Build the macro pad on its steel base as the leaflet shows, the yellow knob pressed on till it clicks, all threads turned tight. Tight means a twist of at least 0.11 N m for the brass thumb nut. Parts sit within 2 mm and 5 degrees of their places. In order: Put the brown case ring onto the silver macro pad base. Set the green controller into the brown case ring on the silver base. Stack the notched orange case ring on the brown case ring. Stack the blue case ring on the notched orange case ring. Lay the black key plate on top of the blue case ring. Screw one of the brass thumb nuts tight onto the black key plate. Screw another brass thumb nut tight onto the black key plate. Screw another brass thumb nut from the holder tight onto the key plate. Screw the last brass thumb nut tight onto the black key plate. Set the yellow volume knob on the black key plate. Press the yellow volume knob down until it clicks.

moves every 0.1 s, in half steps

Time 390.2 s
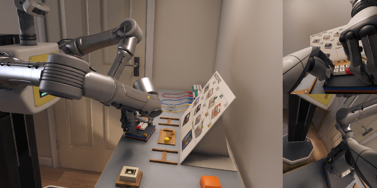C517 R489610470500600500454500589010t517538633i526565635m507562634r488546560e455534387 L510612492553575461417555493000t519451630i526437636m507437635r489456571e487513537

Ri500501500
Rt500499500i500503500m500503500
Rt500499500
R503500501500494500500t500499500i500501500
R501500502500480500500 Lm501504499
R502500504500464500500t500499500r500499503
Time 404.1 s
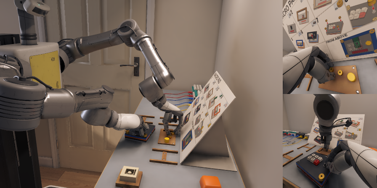C517 R500610466527580553596474490000t518548631i525558634m508561632r489544567e435544366 L538615478500600500406500466019t516467634i526432636m507432635r489456571e487514535

Rt499504499i499497499r500500497
Rt498490503i501503501m499502503r500500505
Rm499502504 Li500502500m500501500
Rm499502505 Lt500497500i500505500m500504500
Rt498492502m499502505 Lt501496500i500506500m500505500
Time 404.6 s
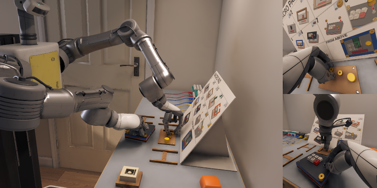C517 R500610466527580553596474490000t518545633i526561635m508561633r489544571e435544366 L538615478500600500406500466017t516467634i526434636m507433635r489456571e487514535

Rt498492502m499503505 Lt501496500i500507500m500505500
Rt498491503 Lt501496500i500507499m500505500
Rt498491503m499504505 Lt500501500i500503499m500505500
Rt498490503m498505505 Lt500496499i499502499m499501499
Rt498489502 Lt501490497i499503499m499502498r500500498
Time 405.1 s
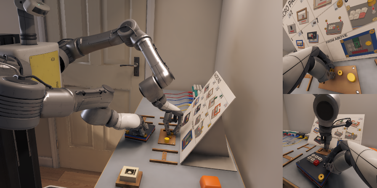C517 R500610466526580553596475490002t517543634i526561635m507560634r489544571e435543366 L538615478500600500406500466010t516466635i526440636m507439636r489456571e487514535

Rt498488502m498506505 Lt502486496i499505499m499503498r500500497
Rm498507506 Lt501488496i499506498m500504498r500500497
Rt498488503 Lt501489497i498507498m500506498r500500497
Rt498488503m499508506 Lt501490497i498507497r500500497
Lt500490497m500506497r500500497
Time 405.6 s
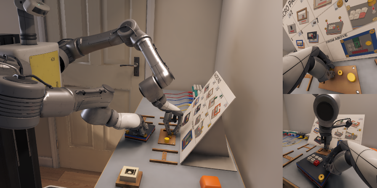C517 R500610466526580553596475491004t517541634i526561635m506560635r489544571e435543366 L538615478500600500406500466007t516462634i526440636m507438635r489456566e487514535

Rm499509506 Lt500489497r500500497
Rt498487503 L501490502t500489497i499506498r500499497
Rm499510506 L501478502t500489497r500499497
L499466503500492500500t500488496
Rt497486502m499511506 L495462504500482500500t500488496r500499498
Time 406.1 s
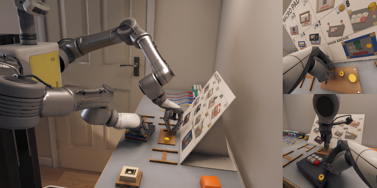C517 R500610466526580554596475490004t517541634i526561635m506560635r489544571e434543366 L537611478500600500406500465007t516463634i526441636m507439635r489455562e487511535

L482458509500472500500t500488496
Rt497485502m500512506 L466458516500466500500t500489497r500499499
L451462524500460500500t500489497
Rt497485503m500513506 L444472527501458502500t500489497
L439482531501458502500t500489497
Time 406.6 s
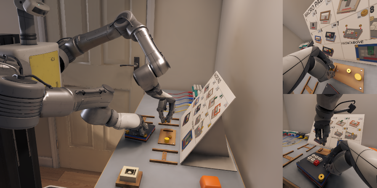C517 R500610466526580554596475490005t517540634i526561635m507561635r489544571e435543366 L528602482501600499421500438007t516463634i526441636m507438635r489454560e483504535

Rm499513506 L439490531503460501500t500489496
Rt497484503 L437494532503460501500t500489496
Rt497483503m499513506 L437498530501458502500t500489496
Rm500514506 L437500530501458502500t500489497
L437500532501458502500t500489497e496490500
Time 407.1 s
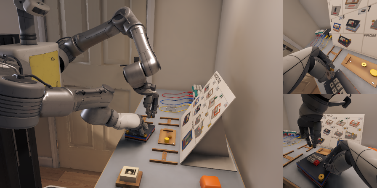C517 R500610466526580554596475490004t517541634i526561635m507561635r489544571e434543366 L512600490501600500448500415007t516463634i526441636m507438635r489454560e482500535

Rt497482503 L437504532501458502500t500489497
L439508531501460502500t500489497
Rt497481503m499515506 L453518523502468504500t500489497m499505498
L474526515502480504500t500489497
Rt497480503 L490524506501490502500t500489496m500505498
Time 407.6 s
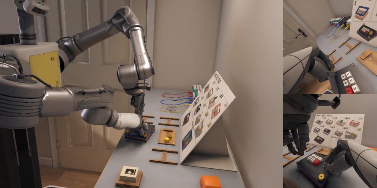C517 R500610466526580554596476490004t517541634i526561635m507561635r489544571e435543366 L499602496500600500475501403007t516462634i526441636m506438635r489454560e482500536

Lt500489497
Rt496479503m500516506 Lt500489497
Lt500489497
Lt500489496
Rt496478503 L503506501t500489496
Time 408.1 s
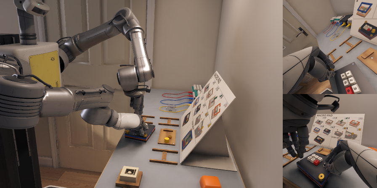C517 R499610466526580554597476490004t517541634i526561635m507562635r489544571e435543366 L499604496500600501477501403007t516462634i526441636m507438635r489454560e482501535

L500512500498500501500t499489497
Rt496477503m499516507 L500516500t499489497
L500516500t499489497
Rt496477504m499517507 L500512500t499489496
Lt499489496
